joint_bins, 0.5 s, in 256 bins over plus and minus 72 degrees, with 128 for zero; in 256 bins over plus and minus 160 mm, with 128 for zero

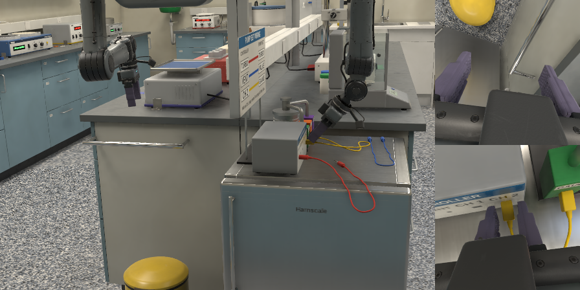R joints -16 83 -67 90 -3 33 7, 89 -443 71, 8 63 -78, 99 -13 -1, 28. L joints -23 -4 0 121 4 -94 89, 317 226 154, 8 -7 -99, 99 8 7, 94. Torso joints 669. Base. Camera -1777 -414 562, 95 15 -27, 14 -99 -3

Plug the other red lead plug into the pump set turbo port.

107 134 117 127 184 131 164 86 128 128 128 128 128 128 128 255 128 128 128 128
